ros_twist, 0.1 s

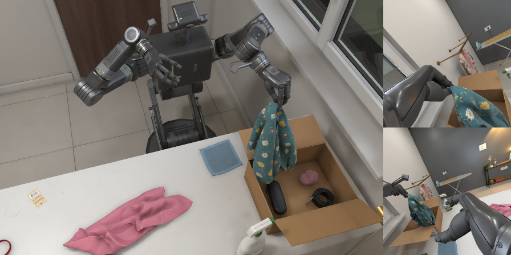R 378 -115 468, 42 76 -49, 90 -39 18, 84, tips 15 -3 125, 23 95 127, 6 98 125, -10 40 66, -22 39 60. L 650 182 492, 46 18 -87, -75 -43 -49, 0, tips 15 -43 124, 26 -51 126, 6 -43 123, -10 -43 56, -22 -42 51. Camera 1321 -344 1401, -58 18 -80, 29 96 0

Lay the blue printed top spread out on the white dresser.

right_twist: {linear: {x: 0.060, y: 0.035, z: -0.184}, angular: {x: 0.12, y: 0.14, z: -0.73}}
right_gripper: {position: 0.081}
right_thumb: {thumb_x: 0.000, thumb_y: 0.018, thumb_z: 0.006}
right_index: {index_x: 0.000, index_y: 0.112, index_z: 0.000}
right_middle: {middle_x: 0.000, middle_y: -0.015, middle_z: 0.002}
right_ring: {ring_x: 0.000, ring_y: 0.000, ring_z: 0.000}
right_little: {little_x: 0.000, little_y: 0.000, little_z: 0.000}
left_twist: {linear: {x: -0.108, y: -0.116, z: 0.041}, angular: {x: -0.15, y: -0.16, z: 0.58}}
left_gripper: {position: 0.000}
left_thumb: {thumb_x: 0.000, thumb_y: 0.000, thumb_z: 0.000}
left_index: {index_x: 0.000, index_y: 0.000, index_z: 0.000}
left_middle: {middle_x: 0.000, middle_y: 0.000, middle_z: 0.000}
left_ring: {ring_x: 0.000, ring_y: 0.000, ring_z: 0.000}
left_little: {little_x: 0.000, little_y: 0.000, little_z: 0.000}
